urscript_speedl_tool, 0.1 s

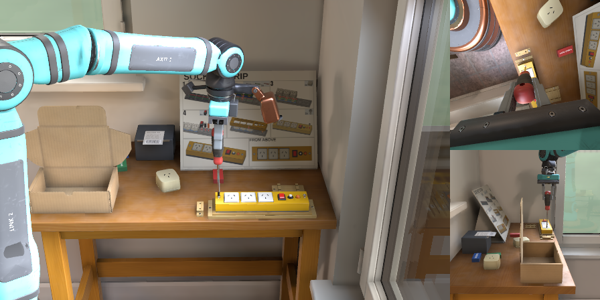R -16 703 1377, -4 100 1, 7 0 100, 31. Base. Camera 918, 0 47 88, 100 0 0

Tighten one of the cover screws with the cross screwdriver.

speedl(in_tool([-0.001, -0.001, 0.000, -0.08, 0.08, 2.05]), a=5)
rq_move(205)
set_base([0.000, 0.000, 0.00])
